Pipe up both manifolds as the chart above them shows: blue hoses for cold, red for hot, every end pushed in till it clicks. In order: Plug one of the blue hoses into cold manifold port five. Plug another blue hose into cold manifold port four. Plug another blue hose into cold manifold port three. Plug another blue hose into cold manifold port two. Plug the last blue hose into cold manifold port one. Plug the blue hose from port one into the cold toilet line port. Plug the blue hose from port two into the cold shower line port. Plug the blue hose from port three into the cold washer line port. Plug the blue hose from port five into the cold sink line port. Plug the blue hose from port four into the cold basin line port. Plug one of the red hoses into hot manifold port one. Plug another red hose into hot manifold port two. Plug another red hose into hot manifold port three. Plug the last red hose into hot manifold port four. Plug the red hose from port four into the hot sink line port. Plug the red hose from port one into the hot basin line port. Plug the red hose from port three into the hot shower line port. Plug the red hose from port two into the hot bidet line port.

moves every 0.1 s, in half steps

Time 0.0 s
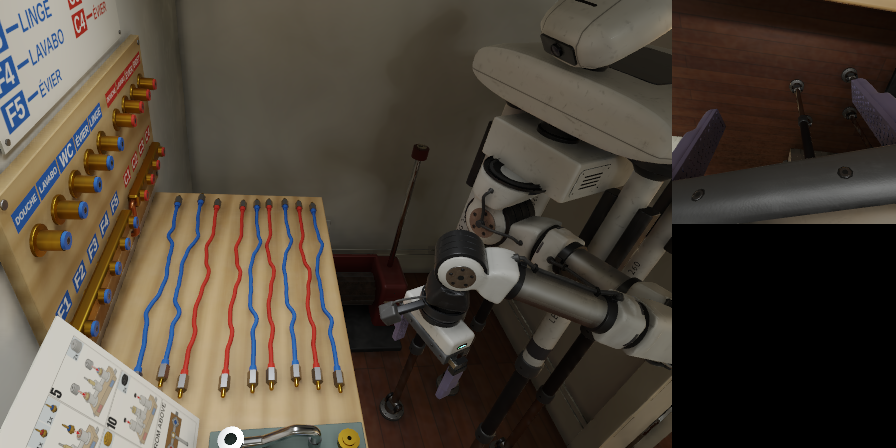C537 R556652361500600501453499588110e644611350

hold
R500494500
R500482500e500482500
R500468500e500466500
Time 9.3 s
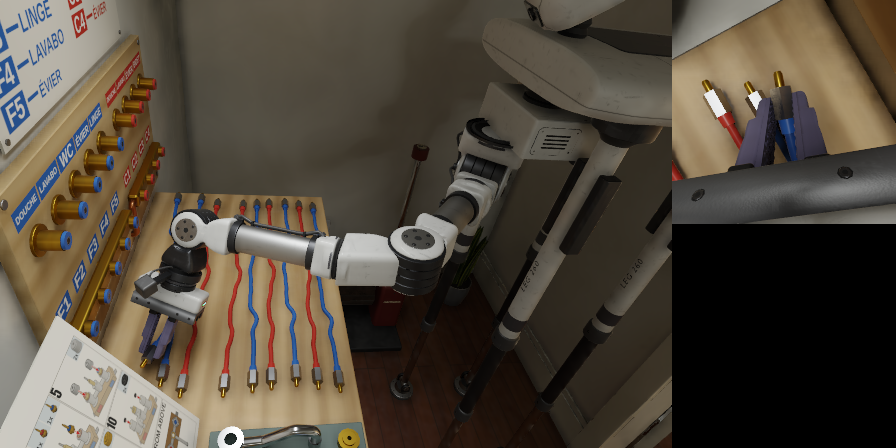C537 R443666371471585455405481525016e548613381

R531430587496554491500e547452473
R527434593496560491500e537456480
R526436594496560491500e531462485
R517438594496560491500e521464492
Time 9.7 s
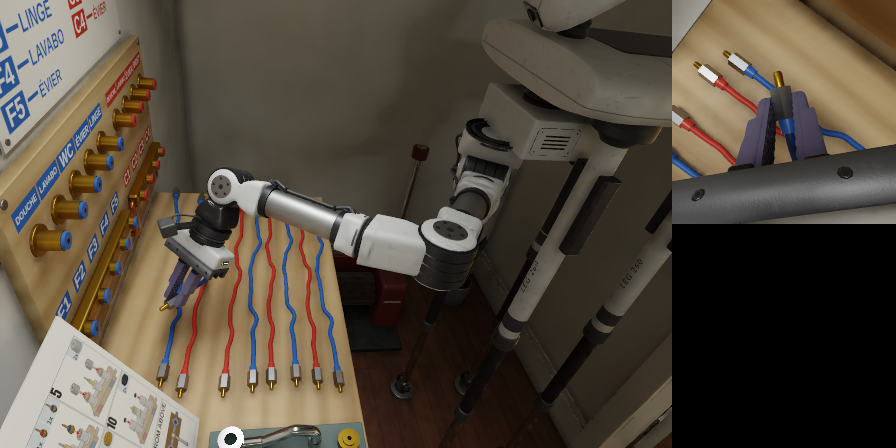C537 R448652389460585466422487562016e556604377

R509446596494562492500e509466500
R496452597494562492500
R487456597492560493500
R478462597491560495500e473484518
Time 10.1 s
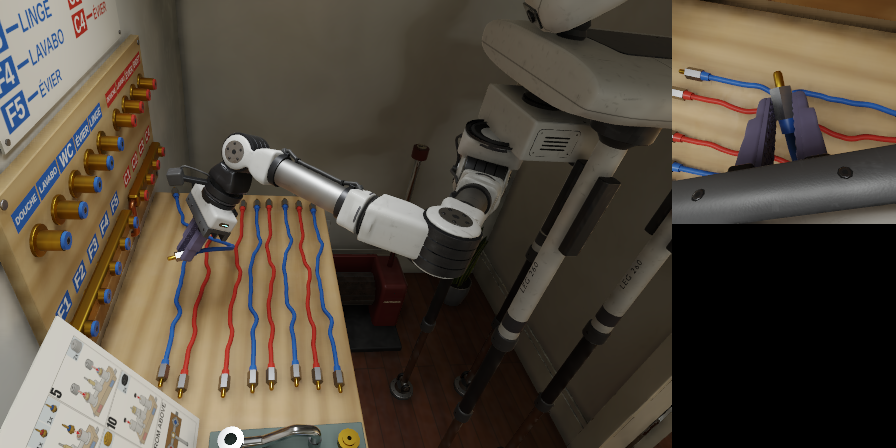C537 R447643409453586481456495589016e556599377

R468468595492558497500e468490520
R453478576493550499500e456494528
R440488556495538498500
R445498529497520499500
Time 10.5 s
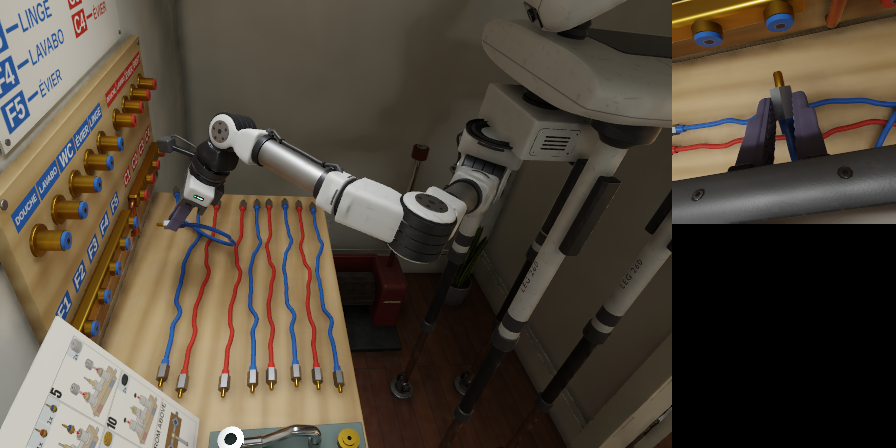C537 R437639424450586493487500599016e547597383

R458502509500508500500
R477502498
hold
hold
hold
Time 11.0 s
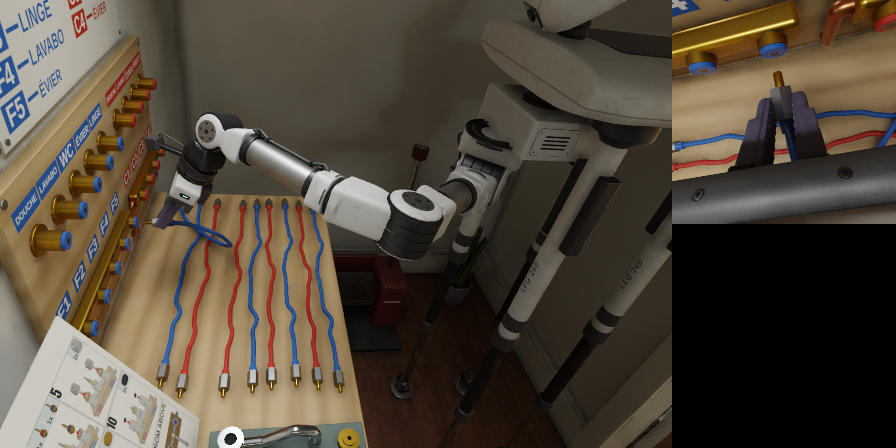C537 R433639424449586494488500599016e543599386

R490502498
R479502497
R475502499
R479500499
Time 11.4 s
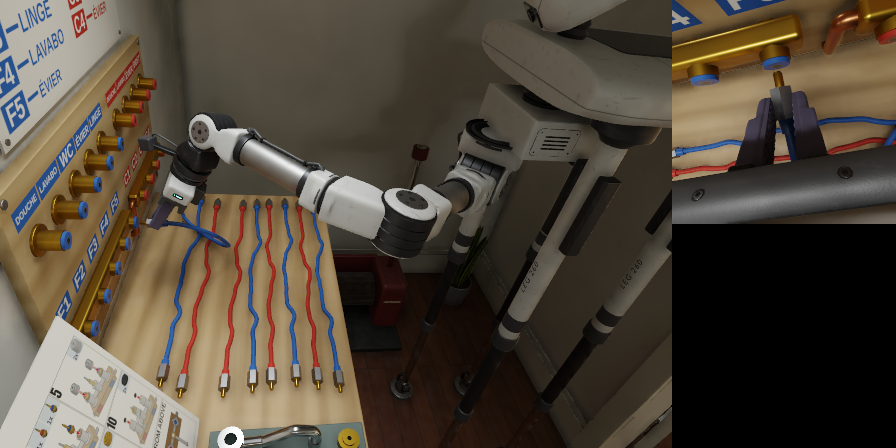C537 R430639423450586494488500599016e540600388

R481500498
R481500498
R479502497
R479504497e491498509
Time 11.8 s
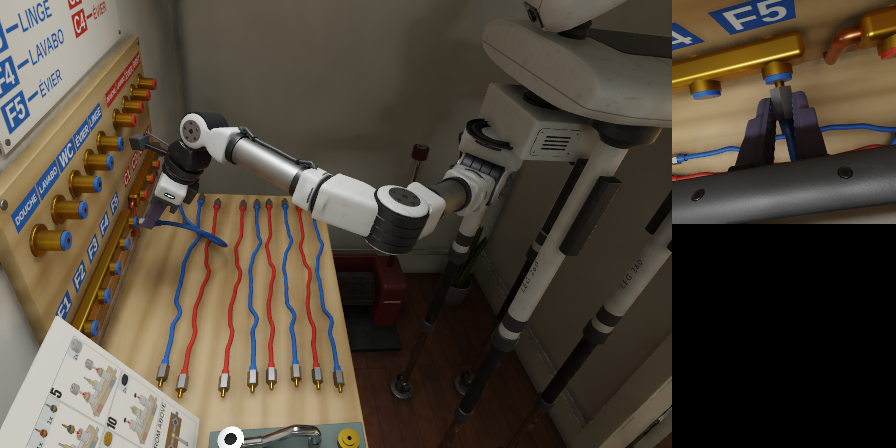C537 R427639423450587494488500599016e538600390

R478504495e491498509
R476504496e491500509
hold
R483504497
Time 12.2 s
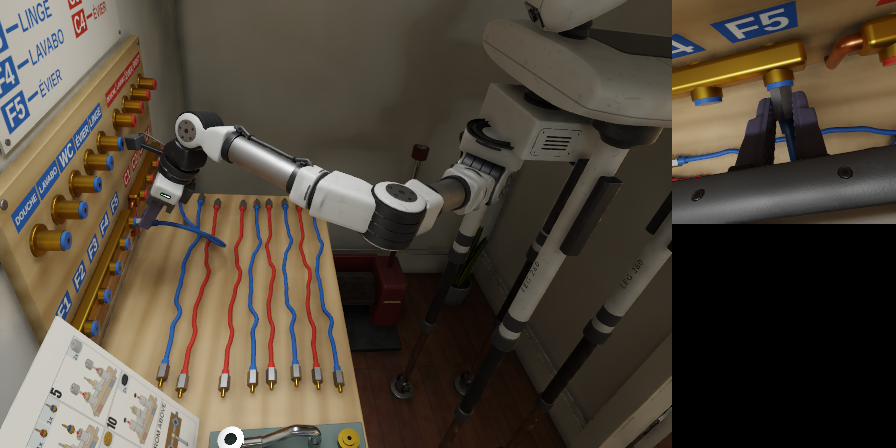C537 R425639423451587494488500599016e537599391

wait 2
R495502498
R504500498
R506500499
hold
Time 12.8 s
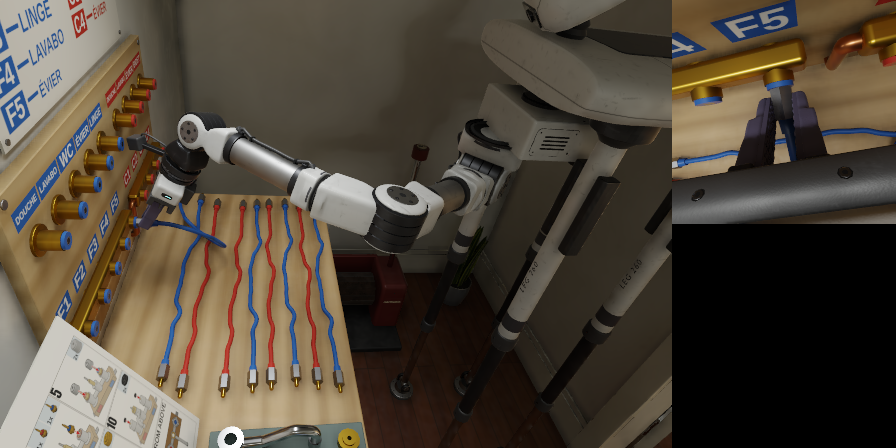C537 R425640423449586494488500599016e538600390

hold
R500498500500500500500
hold
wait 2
R502498499500500500513
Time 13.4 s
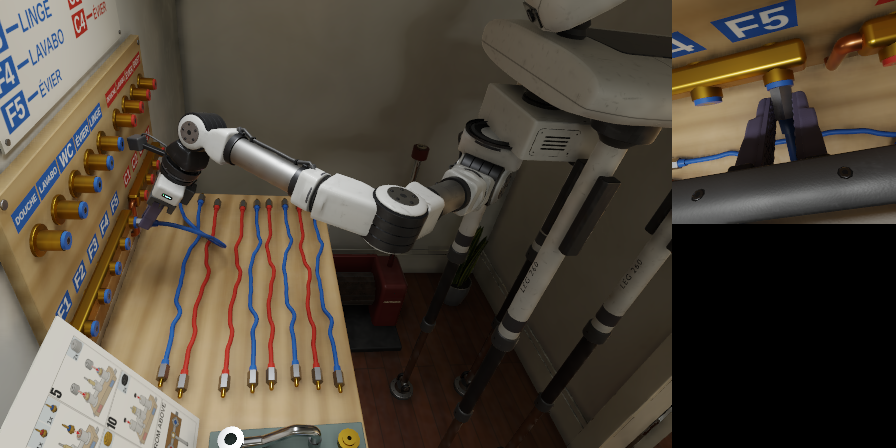C537 R425640423449586494488499599016e538600390

hold
hold
hold
R503500501
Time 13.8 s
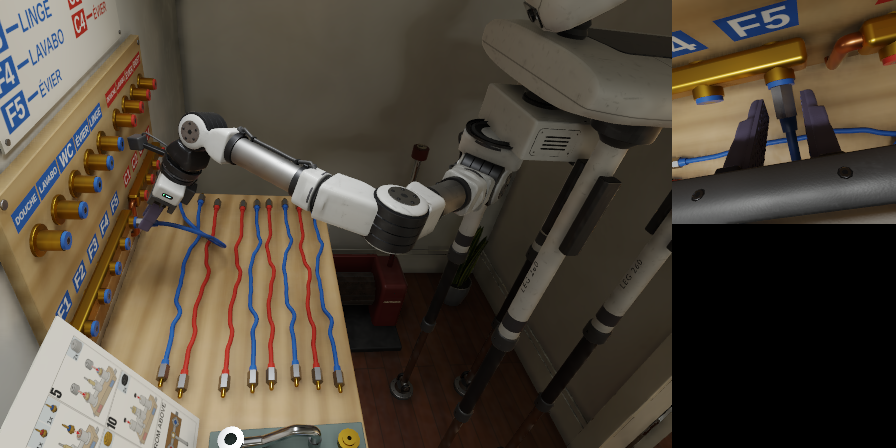C537 R426639423449586494488499599029e538600390

R512486501
R526466499499496498500
R543456479500482500500
R555464453500462500500e538464477
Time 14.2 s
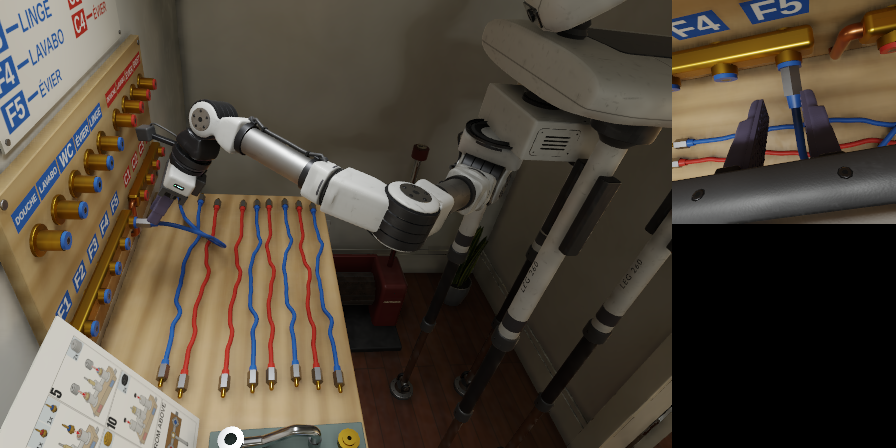C537 R432633420450586490480500598029e541597388

R558480432500446500500e539464479
R553494421501438497500e531470485
R543510415501434497500e518484491
R534522415501432497500e507494497
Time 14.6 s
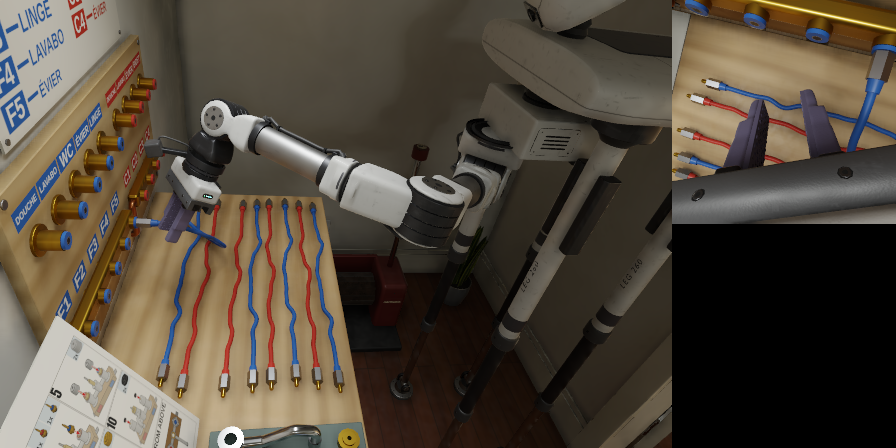C537 R443633404460587470439500580029e548591384

R527528414502432499500e498502501
R524530413502432499500e493506503
R520538417502432499500e482514509
R516546423502434499500e473520513
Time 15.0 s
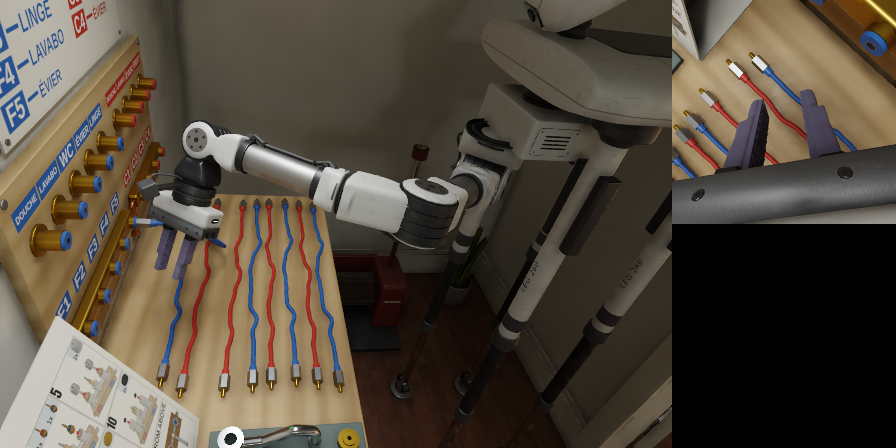C537 R447640386479587456409499542029e547592385

R509560431502434499500e465530519
R503572437502434499500e455540526
R498584445500442500500e458546527
R499594452500452500500
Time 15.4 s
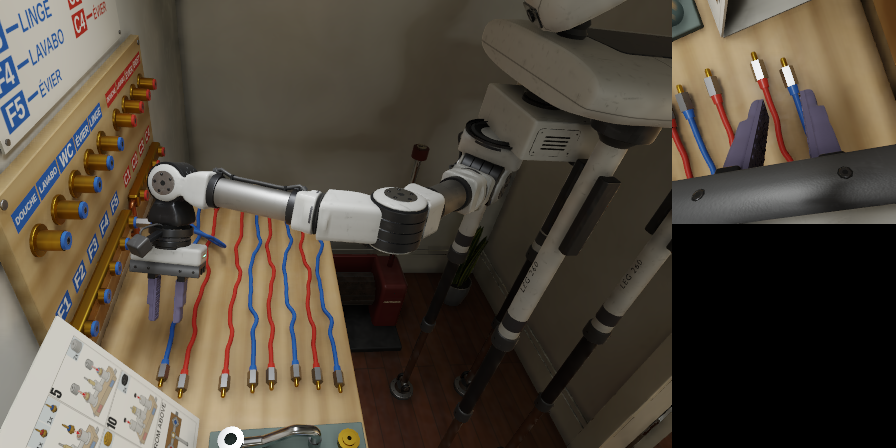C537 R448655374501588453400500499029e539600389

R500582464500470500500
R500558478500486500500
R499528489
R499510498
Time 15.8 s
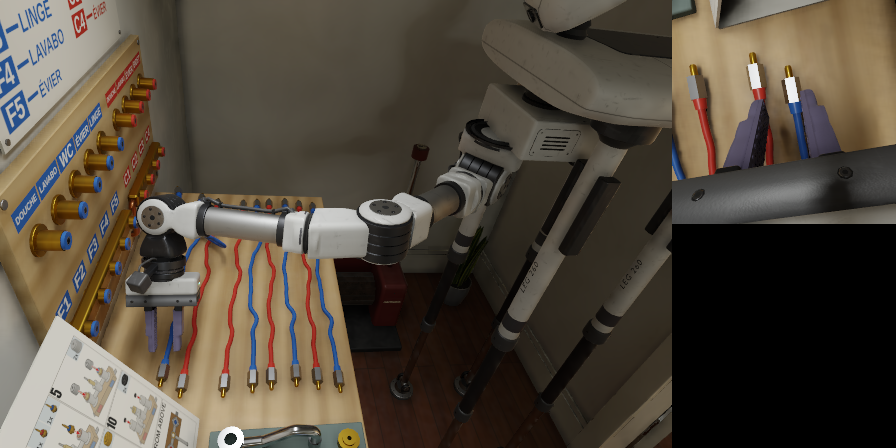C537 R448666370506588453401500488029e535608391

R500502500
hold
R500502500
R496514497
R493530495
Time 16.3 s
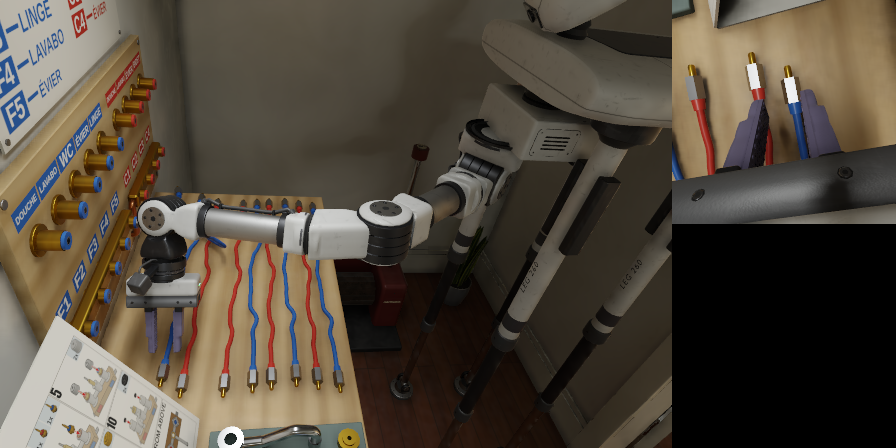C537 R448666369505588453401500488029e535608391

R492546488
R495550485e495522504
R498546483501502502500e496518500
R500534487501502502471
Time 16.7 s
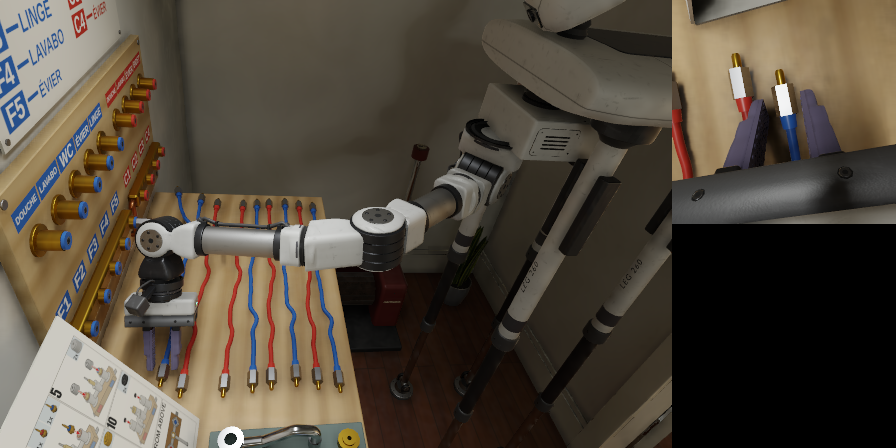C537 R447676367505588453401500489029e534613393

R500520491
hold
hold
hold
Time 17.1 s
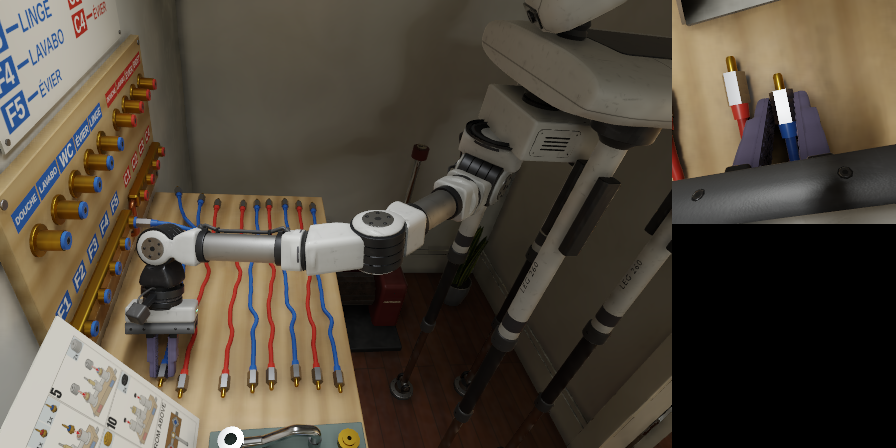C537 R447678366505588453401499489018e534614392

hold
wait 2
R502484508
R504458518500506500500
R508428534500522500500
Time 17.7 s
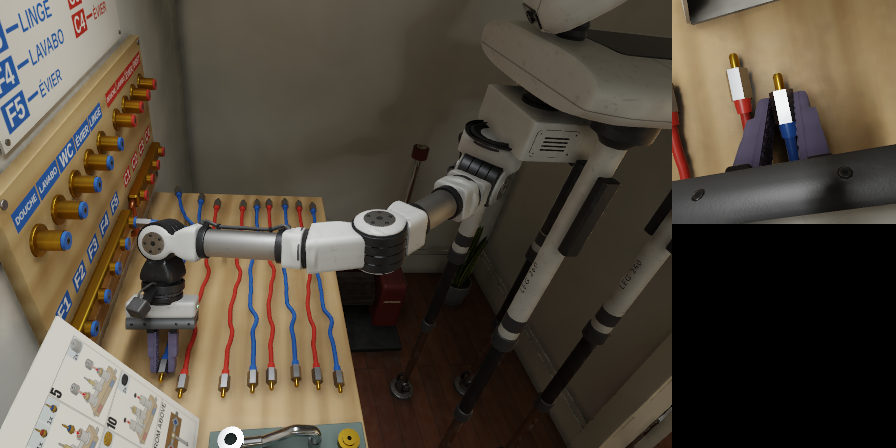C537 R447675367504588453400499491018e535612391

R512414548500538500500e541446465
R513418554500554500500e551444459
R514428556499562498500e557452461
R514436556501566497500e557458466
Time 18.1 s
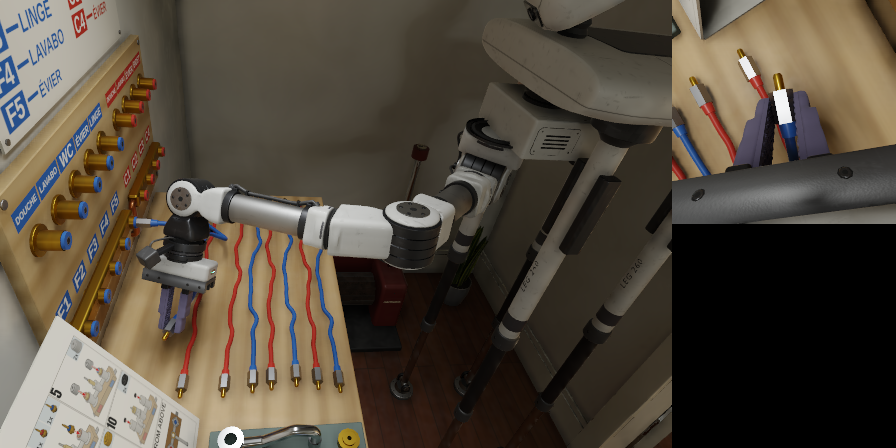C537 R450658378487588454403499525018e545602384

R510438557501566497500e553464472
R506442557500568500500e544474476
R500450560500568500500e538478482
R493458559500566500500
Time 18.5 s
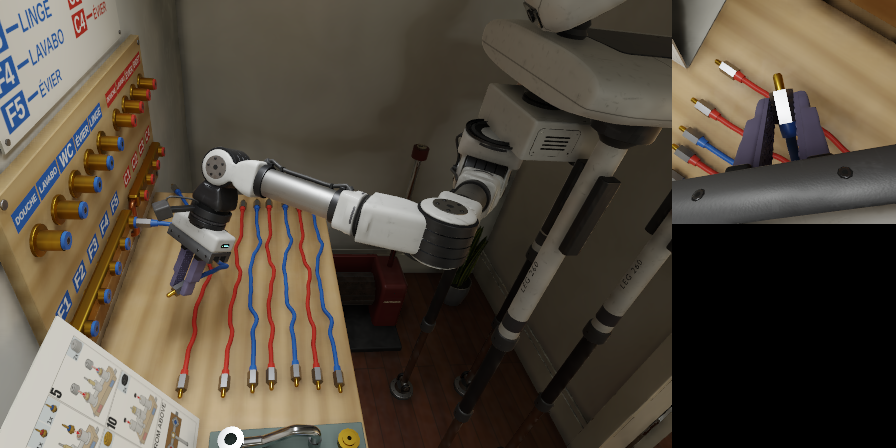C537 R451647390467588465426500567018e555596379

R486466562501566497500
R480476563501566497500
R472482562500566500500e496510500
R457488554501558502500e478514509
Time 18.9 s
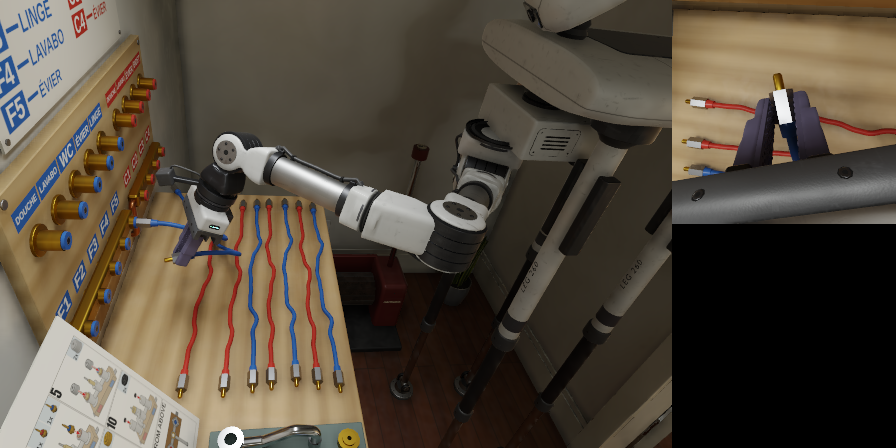C537 R447641403456588484465500594018e557596378

R444492540500548500500e462516518
R443500521500530500500e459514522
R454504507
R475502499
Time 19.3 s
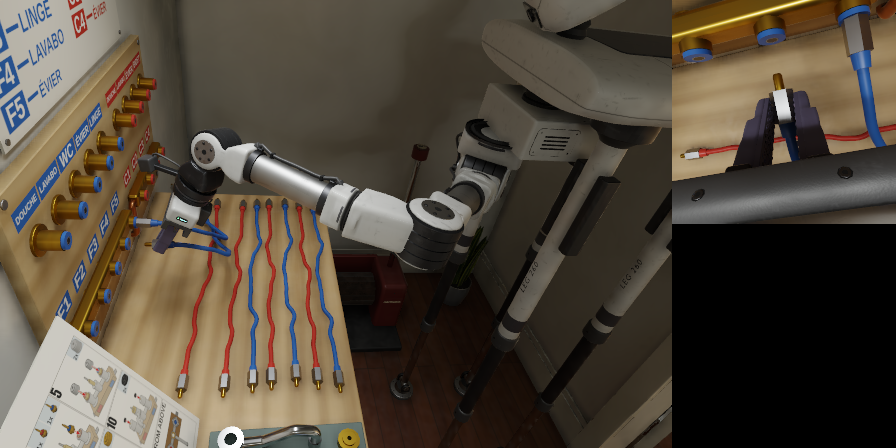C537 R436640408453588494488500599018e549599381

R491500500
R499498498500500500500
R500500500
hold
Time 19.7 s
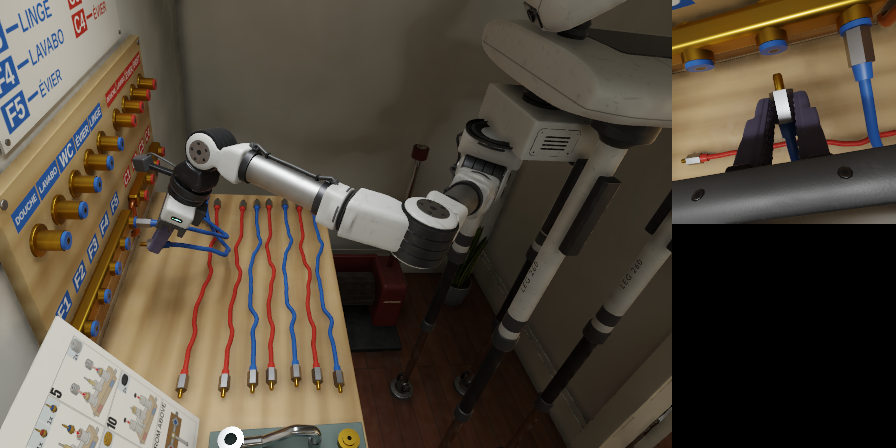C537 R435640408453588495488500599018e548599382

hold
hold
hold
hold
